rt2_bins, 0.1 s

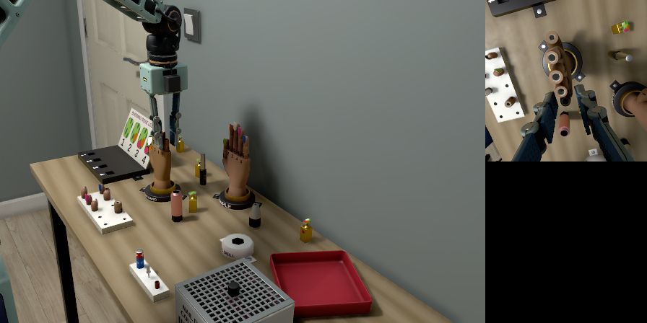R 525 373 167, 0 1 -100, 100 2 0, 28. Base. Camera 65 -604 575, 53 75 -40, 82 -57 3

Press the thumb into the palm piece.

0 126 128 141 128 128 128 206 128 128 128
